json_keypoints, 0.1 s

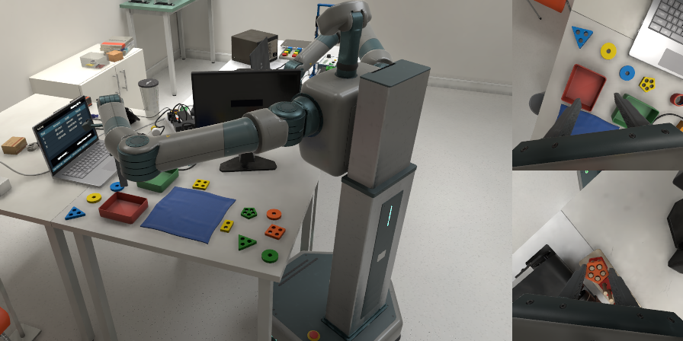R 458 -201 59, 1 -1 -100, 29 96 0, 53. L 508 570 119, 0 0 -100, 88 -48 0, 80. Base. Camera -741 1093 970, 62 -56 -54, -67 -74 0
{"right": {"points": [456.8, -199.9, 179.3, 447.2, -235.5, 59.5, 468.3, -166.0, 59.2]}, "left": {"points": [507.1, 570.4, 239.1, 551.4, 546.3, 119.3, 464.0, 594.2, 118.9]}, "base": [0.0, 0.0, 0.000]}

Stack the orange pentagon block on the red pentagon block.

{"right": {"points": [456.8, -200.3, 172.8, 448.7, -231.1, 52.9, 467.0, -171.2, 52.7]}, "left": {"points": [507.2, 570.0, 239.2, 551.5, 546.1, 119.5, 464.1, 594.0, 119.0]}}
